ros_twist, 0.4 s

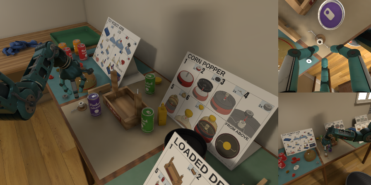R 336 407 893, 0 0 -100, -90 -43 0, 36, tips 0 -26 153, 23 13 153, -23 13 152. Base. Camera 275 -392 1455, 34 72 -60, 90 -44 -1

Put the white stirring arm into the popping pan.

twist: {linear: {x: 0.025, y: 0.024, z: -0.074}, angular: {x: -0.03, y: 0.01, z: 0.16}}
gripper: {position: 0.036}
thumb: {thumb_x: 0.000, thumb_y: 0.000, thumb_z: 0.000}
index: {index_x: 0.000, index_y: 0.000, index_z: 0.000}
middle: {middle_x: 0.000, middle_y: 0.000, middle_z: 0.000}
cmd_vel: {linear: {x: 0.000, y: 0.000}, angular: {z: 0.000}}
